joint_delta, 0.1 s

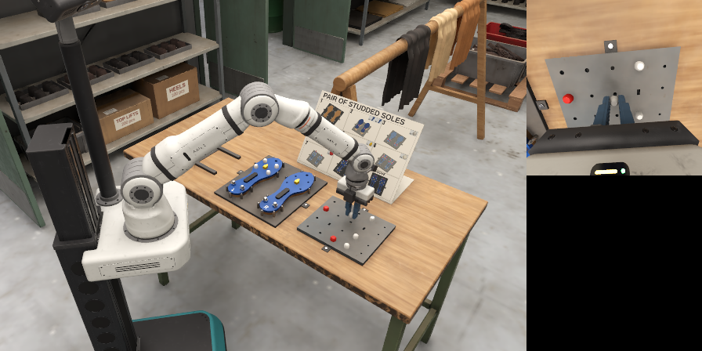R joints 0 52 78 0 50 -41, 709 -5 39, 1 0 -100, 65 -76 0, 15. Torso joints 552. Base. Camera 228 -1059 1022, 14 79 -59, 99 -17 0

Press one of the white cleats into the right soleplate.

R483454534500513517485 B500500500
